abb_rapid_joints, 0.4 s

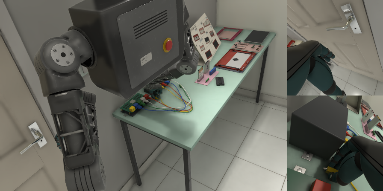R joints -6 23 -16 73 -16 -73 119, 358 -440 15, 6 0 -100, -7 -100 0, 10, tips 15 32 124, 24 55 126, 6 58 125, -10 40 66. L joints -30 21 -31 134 -36 -97 87, 262 215 237, 0 0 -100, -58 -82 1, 96, tips 15 12 123, 21 -106 124, 4 -106 125, -13 -107 122. Torso joints 624. Base. Camera -534 493 949, 60 -56 -58, -74 -65 -14
T_ROB_R: MoveAbsJ [-5.6,23.1,-16.2,73.4,-15.8,-73.1,118.9], vmax, fine, tool0;
T_ROB_R: g_MoveTo 9.6;
T_ROB_R: Set_thumb [15.0,32.0,124.3];
T_ROB_R: Set_index [23.8,55.4,125.5];
T_ROB_R: Set_middle [6.3,57.8,125.0];
T_ROB_R: Set_ring [-9.9,40.0,66.0];
T_ROB_L: MoveAbsJ [-30.2,21.0,-30.7,133.7,-36.4,-96.9,86.6], vmax, fine, tool0;
T_ROB_L: g_MoveTo 96.0;
T_ROB_L: Set_thumb [15.0,12.0,123.1];
T_ROB_L: Set_index [21.1,-105.6,124.2];
T_ROB_L: Set_middle [4.0,-106.2,125.3];
T_ROB_L: Set_ring [-12.6,-106.9,121.5];
Set_torso [624.1];
Set_base [0.0,0.0,0.0];

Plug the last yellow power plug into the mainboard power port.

T_ROB_R: MoveAbsJ [-9.9,24.8,-14.6,81.3,-14.8,-76.6,117.8], vmax, fine, tool0;
T_ROB_R: g_MoveTo 0.0;
T_ROB_R: Set_thumb [16.0,46.0,120.3];
T_ROB_R: Set_index [22.1,48.7,123.5];
T_ROB_R: Set_middle [5.8,49.7,122.5];
T_ROB_R: Set_ring [-9.8,40.0,60.8];
